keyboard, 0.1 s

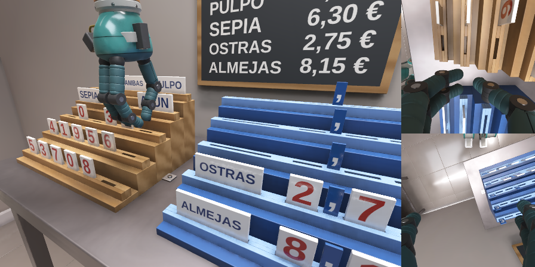R 308 -197 43, 0 100 0, -71 0 71, 126, tips 0 -75 146, 12 74 147, -12 74 147. L -104 75 319, 5 100 8, 49 -10 86, 12, tips 0 15 145, 12 -15 147, -12 -14 146. Base. Head 45 19. Camera 220, 0 32 95, 100 0 0

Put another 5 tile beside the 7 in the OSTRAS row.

L> a20 w11 i1 x1
